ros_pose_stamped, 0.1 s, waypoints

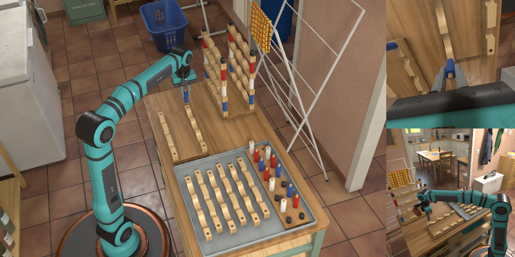R 398 535 989, 0 -1 -100, -95 -32 0, 21. Base. Camera 610 -987 2300, -9 70 -71, 100 4 -8
pose: {position: {x: 0.3982, y: 0.5345, z: 0.9889}, orientation: {x: 0.814, y: -0.581, z: 0.002, w: 0.003}}
gripper: {position: 0.0207}
base: {forward: 0.0000, left: 0.0000, turn_left: 0.000}

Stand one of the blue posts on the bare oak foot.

pose: {position: {x: 0.3948, y: 0.5424, z: 0.9754}, orientation: {x: 0.812, y: -0.584, z: 0.000, w: 0.000}}
gripper: {position: 0.0000}
base: {forward: -0.0003, left: 0.0008, turn_left: 0.000}
